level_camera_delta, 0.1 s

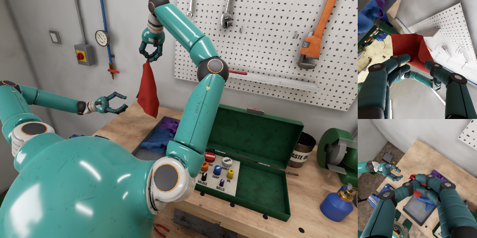R -116 233 835, -22 86 46, 94 7 33, 0, tips 0 -3 143, 12 5 145, -12 4 145. L -259 472 853, 98 -21 -1, -14 -68 72, 28, tips 0 23 145, 12 -22 146, -12 -22 146. Base. Camera 665, 3 55 83, 100 -5 0

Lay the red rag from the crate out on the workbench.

R500500500t500514493i500487494m500489494 L506495497493500499501t500500500i500499501m500500500
